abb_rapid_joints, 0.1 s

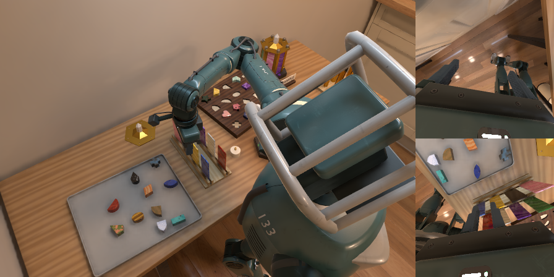R joints 87 69 -76 134 96 -99 39, 323 -253 178, 1 -1 -100, 44 -90 1, 26. L joints 5 104 9 127 110 -93 38, 311 362 233, 0 0 -100, 0 -100 0, 110. Torso joints 425. Base. Camera 208 295 922, 6 -62 -78, -99 -10 0
T_ROB_R: MoveAbsJ [87.0,69.1,-76.0,133.9,96.4,-99.1,38.8], vmax, fine, tool0;
T_ROB_R: g_MoveTo 25.5;
T_ROB_L: MoveAbsJ [5.4,104.2,8.6,126.7,109.7,-92.6,37.5], vmax, fine, tool0;
T_ROB_L: g_MoveTo 110.0;
Set_torso [424.8];
Set_base [0.0,0.0,0.0];

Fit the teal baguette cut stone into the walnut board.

T_ROB_R: MoveAbsJ [85.1,56.7,-77.7,132.1,93.1,-97.8,48.2], vmax, fine, tool0;
T_ROB_L: MoveAbsJ [5.5,104.1,8.6,126.6,109.7,-92.7,37.5], vmax, fine, tool0;
Set_base [-0.1,0.1,0.0];
